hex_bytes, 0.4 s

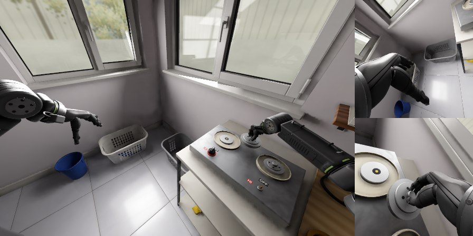R 412 454 477, 0 100 1, 23 -2 97, 14, tips 13 28 105, 21 54 105, 6 56 105, -8 36 47, -18 35 43. L -327 290 332, 0 100 0, -23 0 -97, 81, tips 13 10 103, 18 -89 104, 3 -90 105, -11 -90 102, -24 -88 86. Base. Camera 1376, 0 56 83, 100 0 0

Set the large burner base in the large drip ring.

7FE7FF800800800800FFF8008008008008008008008008008008008008008008008028007FF8008008000008008008008008008008008008008008008008008008007FC83097C
